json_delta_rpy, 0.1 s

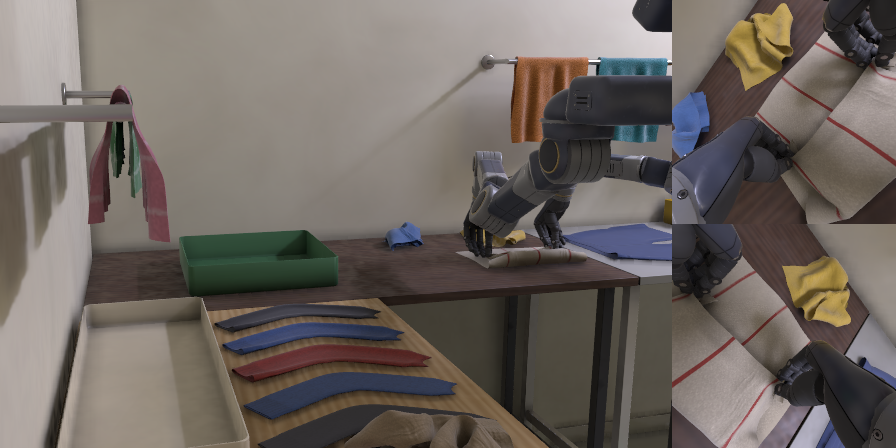R 632 -96 23, -39 -9 -92, 89 21 -40, 0, tips 14 41 125, 22 51 126, 4 48 126, -13 47 121, -27 49 109. L 630 99 22, -40 10 -91, -89 21 41, 0, tips 15 -45 124, 21 -54 127, 4 -46 125, -13 -47 122, -27 -49 109. Base. Camera -1116 980 468, 95 -25 -19, -26 -97 0

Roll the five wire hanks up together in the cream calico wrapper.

{"right": {"position": {"x": 0.8, "y": 1.4, "z": 0.0}, "rotation": {"roll": 0.6, "pitch": -0.7, "yaw": 0.5}}, "left": {"position": {"x": 0.2, "y": -1.2, "z": -0.6}, "rotation": {"roll": -0.7, "pitch": -0.7, "yaw": -0.3}}}
